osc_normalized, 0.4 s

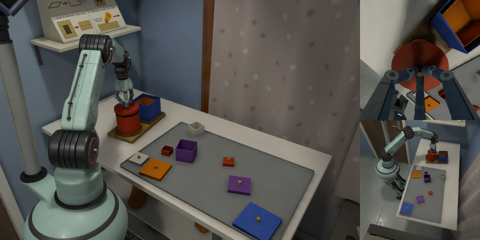R 508 350 174, 1 1 -100, 43 -90 0, 8, tips 0 -12 146, 10 6 146, -10 6 146. Base. Camera -376 -699 862, 68 53 -51, 61 -79 -2

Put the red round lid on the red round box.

[0.002, 0.012, 0.002, 0.006, 0.004, 0.000, 1.00, 0.000, 0.000, 0.000, 0.000, 0.000, 0.000, 0.000, 0.000, 0.000, 0.000, 0.000, 0.000]
